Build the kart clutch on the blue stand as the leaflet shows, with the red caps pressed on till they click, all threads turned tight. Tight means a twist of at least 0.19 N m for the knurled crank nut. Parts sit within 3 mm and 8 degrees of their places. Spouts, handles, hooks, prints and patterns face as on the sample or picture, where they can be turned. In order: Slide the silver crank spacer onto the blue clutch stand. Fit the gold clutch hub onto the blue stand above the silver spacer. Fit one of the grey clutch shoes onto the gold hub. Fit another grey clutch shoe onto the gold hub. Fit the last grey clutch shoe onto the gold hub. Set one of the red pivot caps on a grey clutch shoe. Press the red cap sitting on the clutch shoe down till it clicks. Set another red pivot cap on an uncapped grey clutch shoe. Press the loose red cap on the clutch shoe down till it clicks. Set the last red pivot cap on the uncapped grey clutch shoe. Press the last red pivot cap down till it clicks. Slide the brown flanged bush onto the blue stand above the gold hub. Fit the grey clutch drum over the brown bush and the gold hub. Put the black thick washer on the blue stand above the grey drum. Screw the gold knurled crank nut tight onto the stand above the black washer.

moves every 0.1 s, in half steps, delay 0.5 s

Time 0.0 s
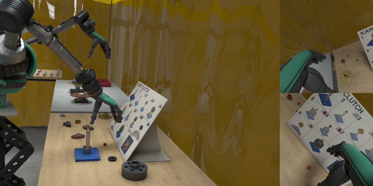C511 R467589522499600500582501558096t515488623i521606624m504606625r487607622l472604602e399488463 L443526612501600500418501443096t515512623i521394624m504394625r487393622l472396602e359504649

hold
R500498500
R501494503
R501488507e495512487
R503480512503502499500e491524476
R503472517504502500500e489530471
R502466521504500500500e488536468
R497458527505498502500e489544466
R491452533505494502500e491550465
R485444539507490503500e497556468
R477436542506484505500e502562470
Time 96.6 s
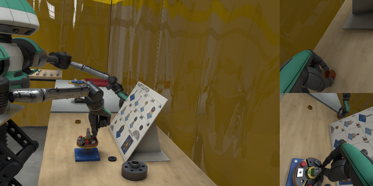C511 R460597503500600500514500599000t515539624i517555625m507543575r490540565l478539560e404543416 L485612639501600501404501526010t515471625i515436626m506456574r490460566l479461560e381541651

R513486491500510500500 L491474485
R520488480500518500500 L479464464t501487497m500500497r500500497l500500498
R527494475500526500500 L466462443
R533498471500532500500 L454466427m500500497r500499498l500499498
R536500470500536500500 L448472415
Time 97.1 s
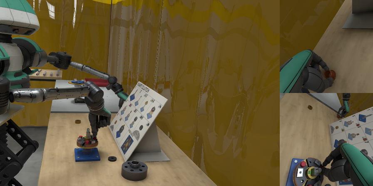C511 R461596503500600500516500599000t515539624i517555625m507543575r490540566l479539560e404543416 L485611638501600501404501526009t515471624i516437625m507456569r490460561l479460555e380541651

R538502469500538500500 L450476407m500500497r499499498l500499498
R538504469501538498500 L453480404
R538506469499538497500 L459480402e499490502
R538506469498538499500 L462480399m500499499r500498499l500499499
R538506469500538500500e502492501 L469480398
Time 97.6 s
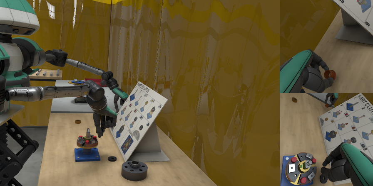C511 R469595496500600500539500592000t515539624i517555625m507543575r490540566l479539560e402542414 L475603623501600501404501526009t515471624i516437625m507456565r490459558l479460553e372538655

R538506469500538500500 L474480396
R538506469501538498500 L479480396
R538508469499538497500 L481480395
R536508468498538499500 L487478393
R536508468500538500500 L487480393
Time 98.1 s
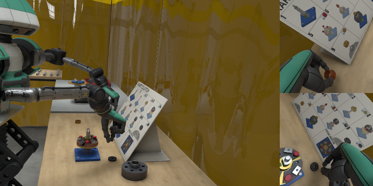C511 R479596488500600500569500572000t515539624i517555625m507543575r490540566l479539560e401541414 L464597596501600501404501526010t515471624i516437625m507455562r490458556l478458551e374536654

R538508469500538500500 L489480394e578496449
R538508469498540499500 L491480393e579492441
R537506471499538497500 L493480394e577494432
R536506470501536498500 L495480395e573494425
R529506474500532500500 L493480394e567494419
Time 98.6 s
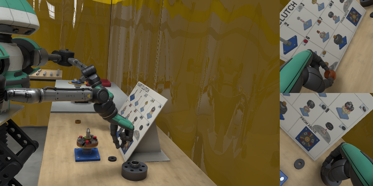C511 R490598479500600500590500543000t515539624i517555625m507543575r490540566l479539560e403541415 L460592567501600501404501527010t515471624i516437625m507455562r490457556l478458551e391537646

R525506478498526499500 L493480394e561494413
R521502483499518497500 L493478394e554492410
R515504487500514500500 L490482395e547494405
R508502493 L492484396e538494405
R503498499 L493484398e529494406
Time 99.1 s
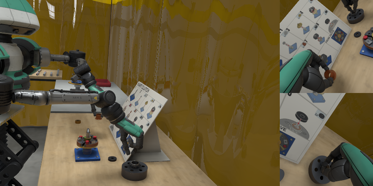C511 R500601471500600500599500510000t515539624i517555625m507543575r490540566l479539560e407543418 L458587538500600501404500527010t515471624i516437625m507455562r490457556l478458551e411535628

L494488412e520496417
L493494427e512498429
L495502447
L499506464
L499506482
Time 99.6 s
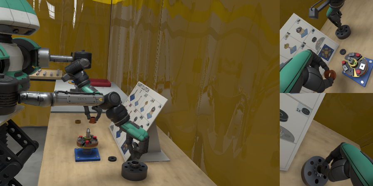C511 R503601469500600500600500499000t515539624i517555625m507543575r490540566l479539560e409543420 L456582509500600501404500527010t515471624i516437625m507455562r490457556l478458551e423533602

hold
hold
hold
Rt500499501i499502501
Rt500489503i499514503m499501510
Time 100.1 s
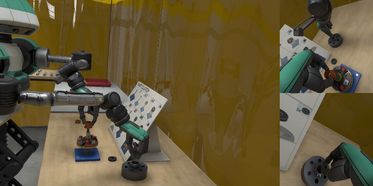C511 R503601469500600500600500500000t515539624i517555625m507543575r490540566l479539560e409543420 L455583496500600501404500527010t515471624i516437625m507455562r490457556l478458551e425534589

Rt500472503i502531502m498512531
Rt500459499i505540499m499541546
Rt500461496i506535496m500553538
Ri506521496m502545518
Rm501525502
